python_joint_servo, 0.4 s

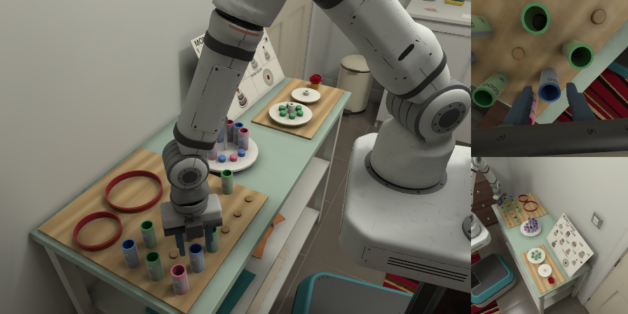R joints -34 39 118 -2 23 93, 468 258 831, -1 0 -100, -85 -53 1, 44. Torso joints 530. Base. Camera 238 690 1447, 25 -75 -62, -95 -32 0
arm.servo_j([-0.592, 0.680, 2.052, -0.031, 0.397, 1.632])
arm.gripper.move(0.044)
torso.move(0.530)
base.move(0.000, 0.000, 0.000)

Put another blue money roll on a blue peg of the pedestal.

arm.servo_j([-0.591, 0.691, 2.055, -0.031, 0.380, 1.630])
